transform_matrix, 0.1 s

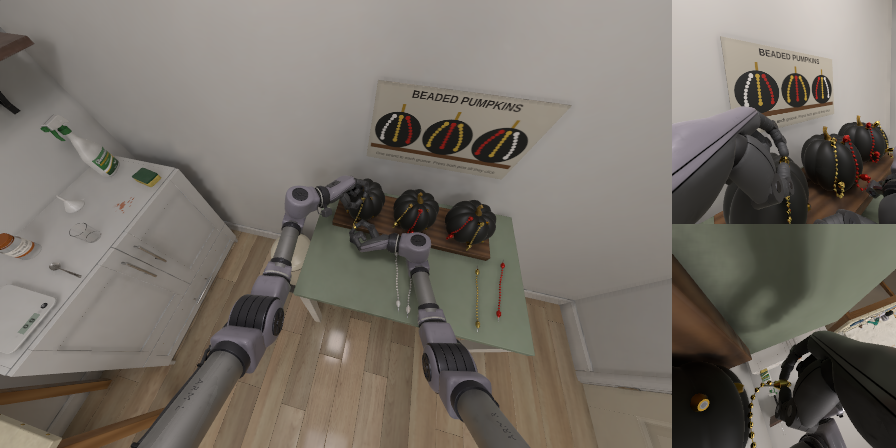R 611 -58 916, 75 65 12, -47 66 -59, 0, tips 13 35 108, 22 55 109, 5 45 63, -12 43 56, -28 40 51. L 662 -90 1002, 0 -72 -70, -75 46 -48, 1, tips 14 -35 108, 22 -56 110, 5 -45 63, -12 -43 55, -28 -40 50. Base. Head 0 60. Camera 227 0 1592, 50 0 -87, 0 -100 0
right matrix: 0.462 -0.472 0.751 0.611 -0.381 0.659 0.649 -0.058 -0.801 -0.586 0.124 0.916; gripper: 0.000; thumb: 0.013 0.035 0.108; index: 0.022 0.055 0.109; middle: 0.005 0.045 0.063; ring: -0.012 0.043 0.056; little: -0.028 0.040 0.051
left matrix: -0.664 -0.748 -0.003 0.662 -0.519 0.463 -0.718 -0.090 0.539 -0.476 -0.696 1.002; gripper: 0.001; thumb: 0.014 -0.035 0.108; index: 0.022 -0.056 0.110; middle: 0.005 -0.045 0.063; ring: -0.012 -0.043 0.055; little: -0.028 -0.040 0.050
base: 0.000 0.000 0.000
head: 0.002 1.046

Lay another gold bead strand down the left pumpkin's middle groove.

right matrix: 0.460 -0.423 0.780 0.620 -0.351 0.721 0.598 -0.067 -0.816 -0.549 0.183 0.914; thumb: 0.018 0.049 0.102; index: 0.021 0.043 0.102
left matrix: -0.633 -0.773 0.041 0.667 -0.537 0.399 -0.743 -0.091 0.559 -0.492 -0.668 0.999; gripper: 0.000; thumb: 0.016 -0.042 0.105; index: 0.021 -0.049 0.106; middle: 0.005 -0.044 0.063; ring: -0.012 -0.042 0.056; little: -0.027 -0.040 0.051
